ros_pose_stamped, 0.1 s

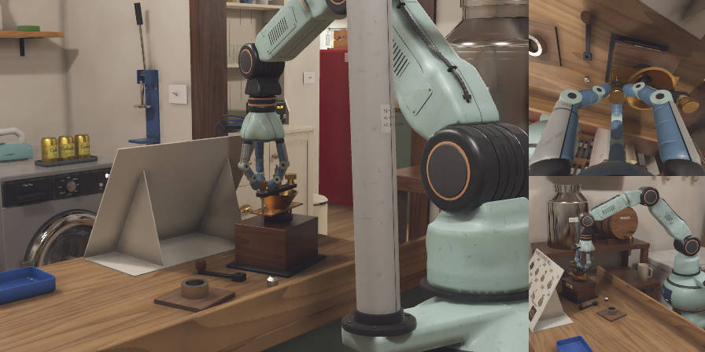R 579 34 191, 1 -1 -100, 22 -98 1, 19, tips 0 -18 146, 15 9 146, -15 9 146. Base. Camera -760 713 457, 88 -45 -17, -45 -89 -1
pose: {position: {x: 0.5792, y: 0.0341, z: 0.1907}, orientation: {x: 0.994, y: 0.110, z: 0.004, w: 0.006}}
gripper: {position: 0.0195}
thumb: {thumb_x: 0.0000, thumb_y: -0.0180, thumb_z: 0.1464}
index: {index_x: 0.0153, index_y: 0.0092, index_z: 0.1459}
middle: {middle_x: -0.0150, middle_y: 0.0085, middle_z: 0.1462}
base: {forward: 0.0000, left: 0.0000, turn_left: 0.000}

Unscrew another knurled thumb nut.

pose: {position: {x: 0.5791, y: 0.0343, z: 0.1906}, orientation: {x: 0.938, y: 0.347, z: 0.000, w: 0.006}}
gripper: {position: 0.0045}
thumb: {thumb_x: 0.0000, thumb_y: -0.0060, thumb_z: 0.1414}
index: {index_x: 0.0013, index_y: 0.0012, index_z: 0.1389}
middle: {middle_x: 0.0000, middle_y: 0.0005, middle_z: 0.1382}
base: {forward: -0.0002, left: 0.0000, turn_left: 0.000}
